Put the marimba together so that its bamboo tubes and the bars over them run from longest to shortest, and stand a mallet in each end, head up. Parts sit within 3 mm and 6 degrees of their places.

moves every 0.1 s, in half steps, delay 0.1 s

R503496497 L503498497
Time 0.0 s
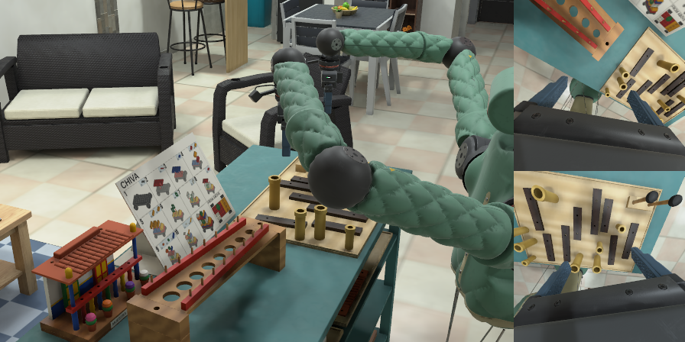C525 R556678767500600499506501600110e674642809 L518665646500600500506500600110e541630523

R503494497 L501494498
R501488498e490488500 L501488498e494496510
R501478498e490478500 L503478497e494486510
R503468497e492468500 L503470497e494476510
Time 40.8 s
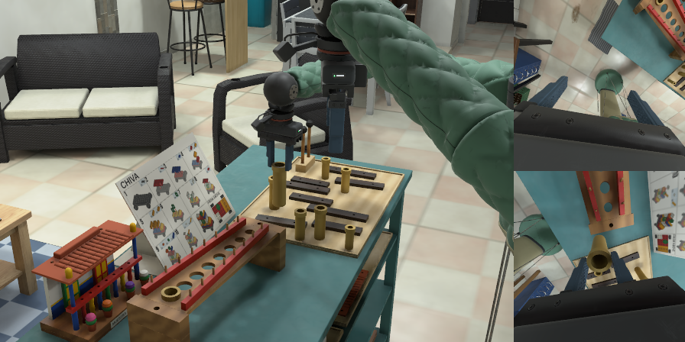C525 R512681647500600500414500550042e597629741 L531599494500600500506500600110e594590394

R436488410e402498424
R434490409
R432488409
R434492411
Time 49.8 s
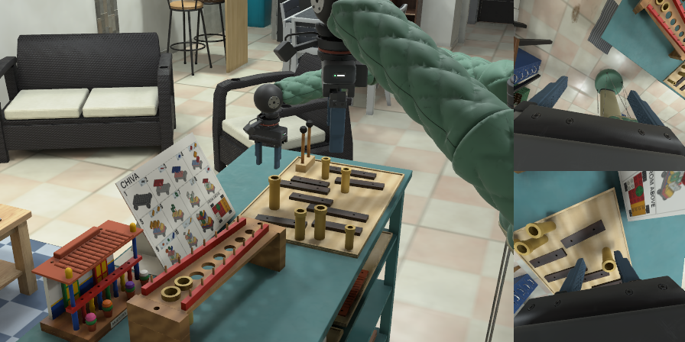C525 R507708717500600500413500550053e628633755 L532599494500600500506500600110e594590394

R523548556
R513550530
R505538511
R500516500
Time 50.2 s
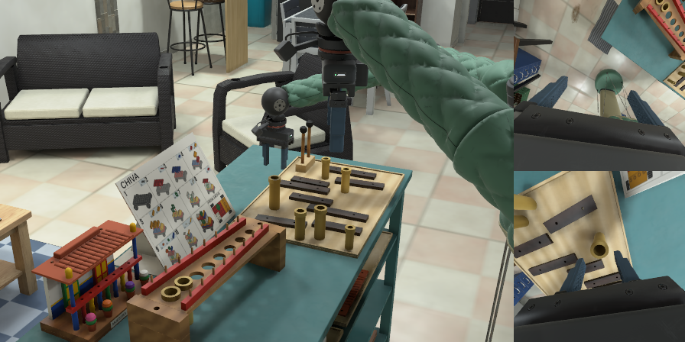C525 R512717731500600500413500550053e634634757 L532599494500600500506500600110e594590394

R503502497
hold
hold
hold
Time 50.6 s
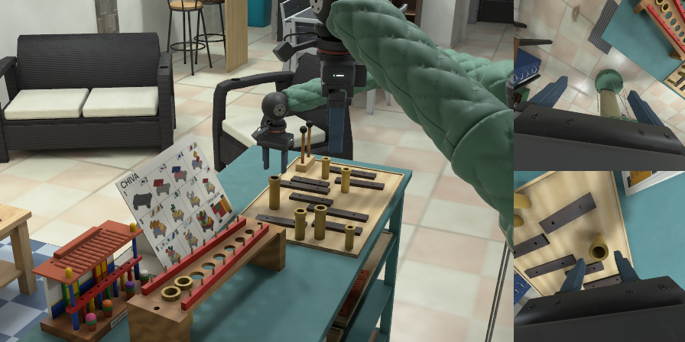C525 R512720731500600500413500550053e634635757 L532599494500600500506500600110e594590394

hold
R499498496
R498496492
hold
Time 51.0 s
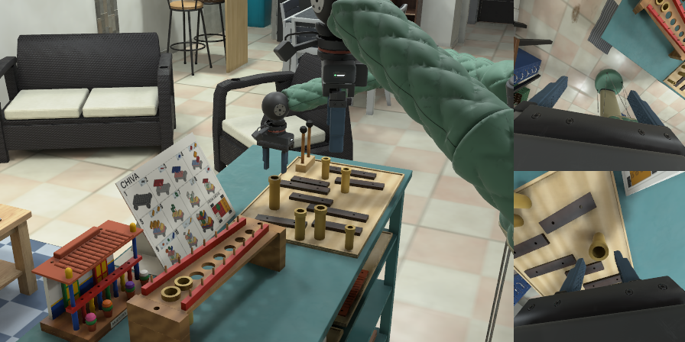C525 R512720731500600500413500550053e634635756 L532599494500600500506500600110e593590394

hold
hold
R504506499
R504518499
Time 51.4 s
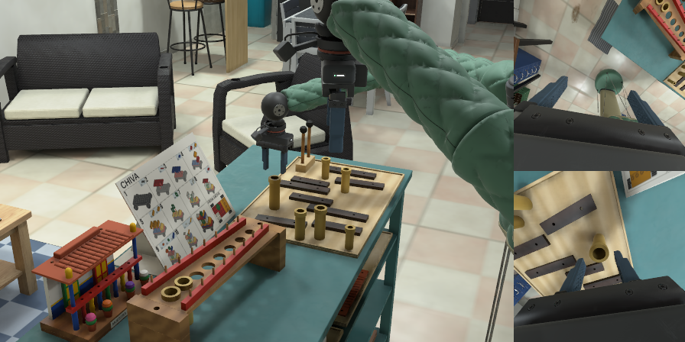C525 R512720730500600500413500550053e633635756 L532599494500600500506500600110e594590394

R503526497
R501526498
R501522498
R503518497
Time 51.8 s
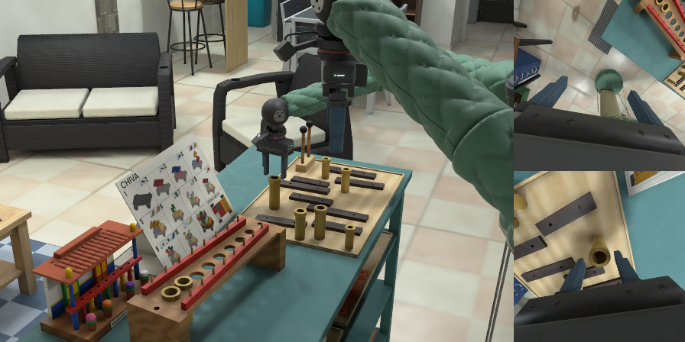C525 R512725731500600500414500550053e633637756 L532599494500600500506500600110e593590394

R503508497
hold
hold
R500494498500500500460
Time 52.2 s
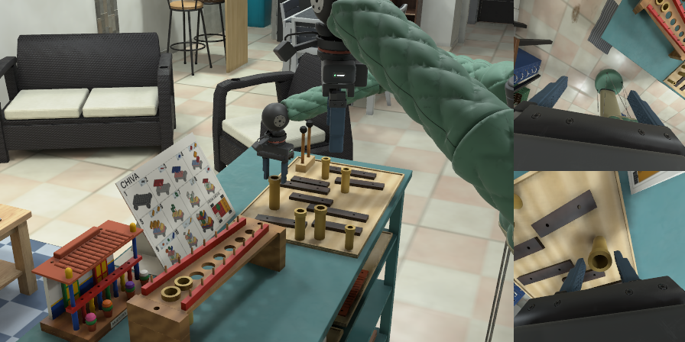C525 R512728731500600500413500550053e632638756 L532599494500600500506500600110e594590394

R500496498500500500460
R501496498500500500460
R503496497500500500490
R501496498500500500490
R501496498500500500490
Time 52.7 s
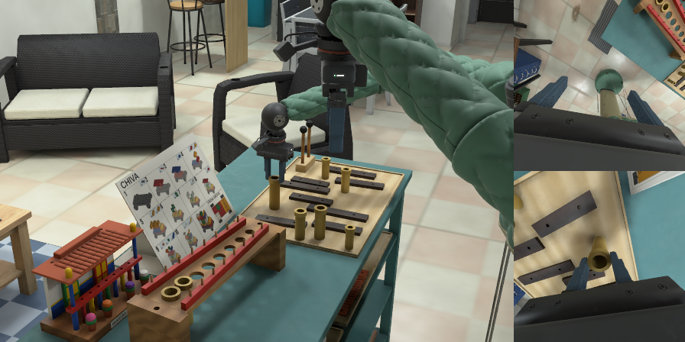C525 R512728730500600500413500550039e632638756 L532599494500600500506500600110e593590394

hold
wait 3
R502482500
R501462498
R497432488e489480498
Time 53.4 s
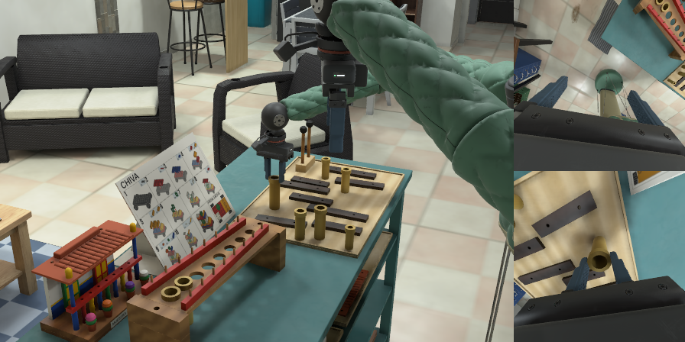C525 R512727731500600500413500550039e632637756 L532599494500600500506500600110e594590394

R492412475
R481408451
R472422431
R462444414
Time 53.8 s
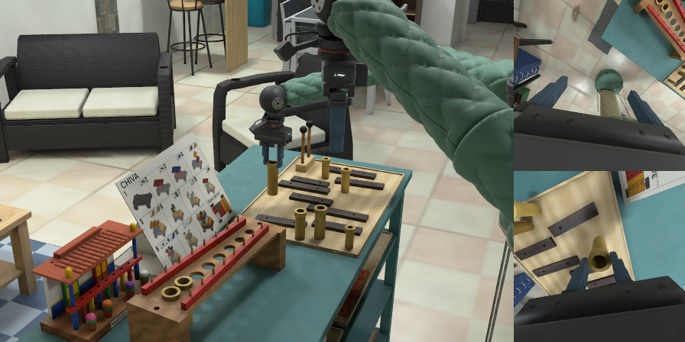C525 R510711725500600500414500550039e631633756 L532599494500600500506500600110e594590394

R456458408
R455464402
R459464403e418498466
R459462401e415492462
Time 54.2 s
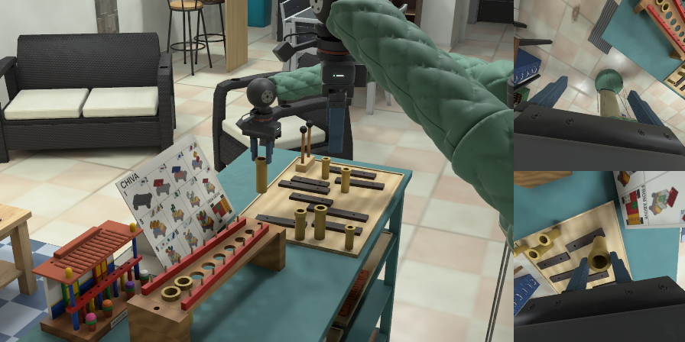C525 R500701706500600500413500550039e619633752 L531600494500600500506500600110e593590394

R459462401
R459464401
R457464403
R457466401
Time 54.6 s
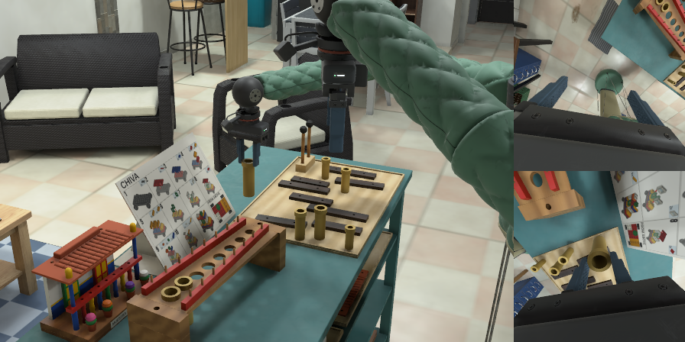C525 R491694685500600500413500550039e604632744 L532599494500600500506500600110e594590394

R455466404e415496442
R455464404e414488438
R460466405
R461468400
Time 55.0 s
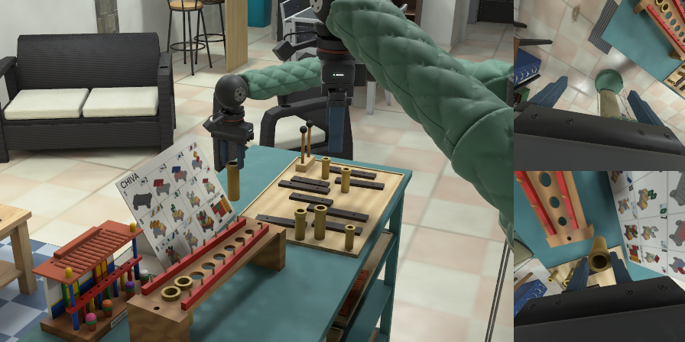C525 R481687664501600500413501550039e588629734 L531599494500600500506500600110e594589394

R460464398
R464472399e426494427
R470476398500500502500e430492426
R474480395e431494422
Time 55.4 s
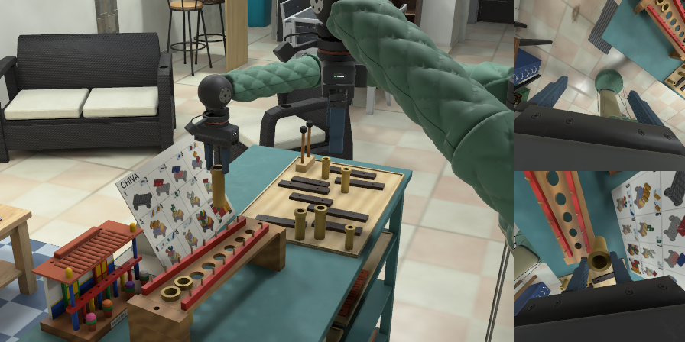C525 R472681642501600500413501550039e573628721 L532599494500600500506500600110e594590394

R478486396e432502417
R480484394e435504414
R484490395e442502417
R489494392
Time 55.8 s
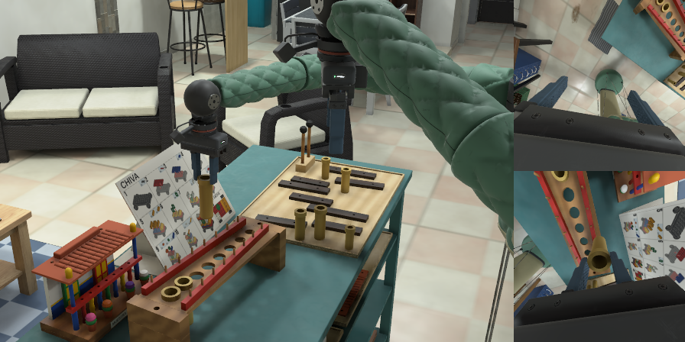C525 R466678619500600501413500550039e560627706 L532600494500600500506500600110e594590394

R492502393
R493512397
R496532402e458524415
R499560426e467534430
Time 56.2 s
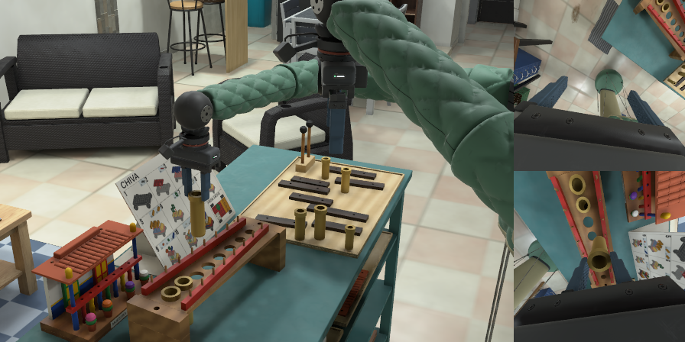C525 R463679596500600500413500550039e550627689 L532599494500600500506500600110e594590394

R500574455e478540448
R502566481e488542468
R503540497e493530479
R503516505e494516485
